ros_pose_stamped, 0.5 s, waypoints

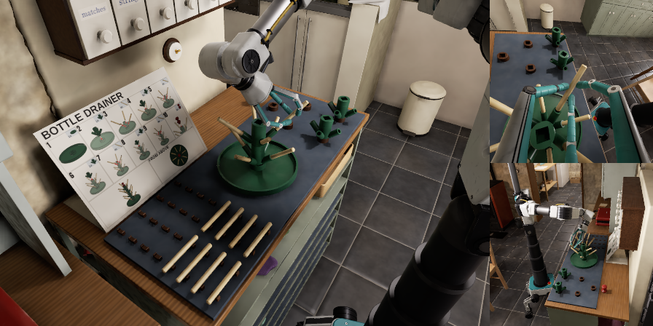R 387 -325 200, -55 -46 -70, -52 84 -15, 19, tips 0 -12 200, 15 8 199, -15 9 200. Camera 333 480 723, 17 -73 -66, -97 -23 0
pose: {position: {x: 0.3871, y: -0.3250, z: 0.2004}, orientation: {x: 0.224, y: -0.894, z: 0.170, w: 0.349}}
gripper: {position: 0.0185}
thumb: {thumb_x: 0.0000, thumb_y: -0.0119, thumb_z: 0.2002}
index: {index_x: 0.0153, index_y: 0.0083, index_z: 0.1995}
middle: {middle_x: -0.0154, middle_y: 0.0088, middle_z: 0.1996}

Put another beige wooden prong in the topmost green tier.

pose: {position: {x: 0.4026, y: -0.3178, z: 0.1827}, orientation: {x: 0.225, y: -0.894, z: 0.171, w: 0.348}}
gripper: {position: 0.0035}
thumb: {thumb_x: 0.0000, thumb_y: -0.0037, thumb_z: 0.1975}
index: {index_x: 0.0134, index_y: 0.0022, index_z: 0.1980}
middle: {middle_x: -0.0137, middle_y: 0.0031, middle_z: 0.1984}
